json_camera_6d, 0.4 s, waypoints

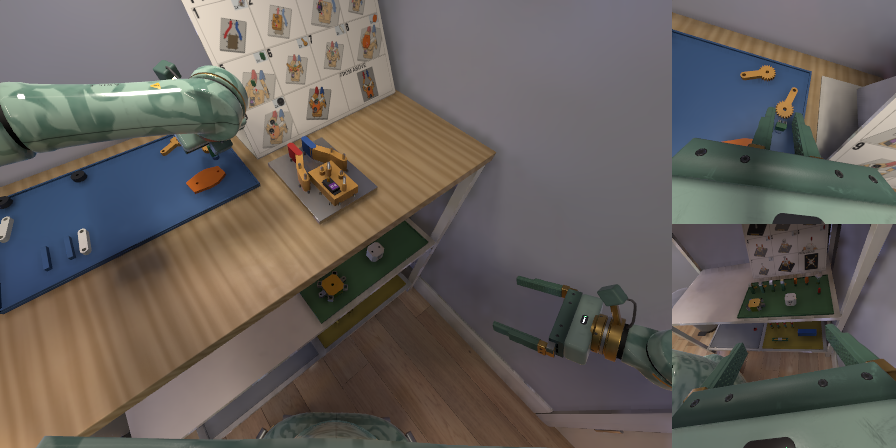R 349 158 545, -64 -16 75, 65 -63 42, 110. L -260 -173 555, -46 -6 88, 77 -53 37, 25. Base. Camera 1235, 0 -57 -82
{"right": {"position": [0.349, 0.158, 0.545], "rotation": [-0.407, -0.755, -0.513, 0.650, -0.634, 0.418], "gripper": 0.110}, "left": {"position": [-0.260, -0.173, 0.555], "rotation": [-0.444, -0.846, -0.294, 0.766, -0.529, 0.366], "gripper": 0.025}, "base": [0.000, 0.000, 0.000]}

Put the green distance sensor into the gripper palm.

{"right": {"position": [0.349, 0.158, 0.546], "rotation": [-0.407, -0.755, -0.514, 0.650, -0.634, 0.418], "gripper": 0.110}, "left": {"position": [-0.260, -0.163, 0.569], "rotation": [-0.441, -0.849, -0.292, 0.769, -0.525, 0.364], "gripper": 0.025}, "base": [0.000, 0.000, 0.000]}
